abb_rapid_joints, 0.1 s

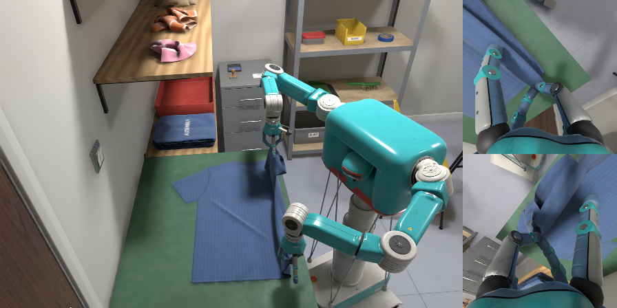R joints 79 88 -59 135 108 -90 91, 318 -299 196, 0 1 -100, 91 -41 0, 0, tips 0 -7 121, 83 0 119, 0 4 119, -83 0 119. L joints 73 42 -59 85 -99 96 -149, 520 187 91, 0 0 -100, -92 40 0, 0, tips 0 -1 121, 75 0 122, 0 -13 121, -84 0 118. Torso joints 431. Base. Camera 976 777 1112, -31 -73 -61, -91 42 -4
T_ROB_R: MoveAbsJ [79.2,87.9,-58.6,135.2,108.3,-90.3,90.8], vmax, fine, tool0;
T_ROB_R: g_MoveTo 0.0;
T_ROB_R: Set_thumb [0.0,-7.5,121.0];
T_ROB_R: Set_index [82.8,0.0,119.0];
T_ROB_R: Set_middle [0.0,3.9,118.9];
T_ROB_R: Set_ring [-82.9,0.0,118.9];
T_ROB_L: MoveAbsJ [73.2,42.2,-59.2,84.8,-99.2,96.4,-149.2], vmax, fine, tool0;
T_ROB_L: g_MoveTo 0.0;
T_ROB_L: Set_thumb [0.0,-0.7,121.4];
T_ROB_L: Set_index [75.4,0.0,122.1];
T_ROB_L: Set_middle [0.0,-12.9,121.3];
T_ROB_L: Set_ring [-84.5,0.0,117.9];
Set_torso [430.7];
Set_base [0.0,0.0,0.0];

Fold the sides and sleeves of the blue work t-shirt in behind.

T_ROB_R: MoveAbsJ [79.9,85.9,-58.5,135.7,108.2,-90.7,91.3], vmax, fine, tool0;
T_ROB_R: Set_thumb [0.0,12.0,106.7];
T_ROB_R: Set_index [84.2,0.0,117.3];
T_ROB_R: Set_middle [0.0,-21.1,97.9];
T_ROB_R: Set_ring [-85.0,0.0,117.2];
T_ROB_L: MoveAbsJ [71.0,46.4,-58.3,91.1,-98.4,96.7,-145.3], vmax, fine, tool0;
T_ROB_L: Set_thumb [0.0,-22.2,103.9];
T_ROB_L: Set_index [75.6,0.0,121.6];
T_ROB_L: Set_middle [0.0,17.7,97.8];
T_ROB_L: Set_ring [-85.6,0.0,117.4];
Set_base [10.7,1.7,-2.1];
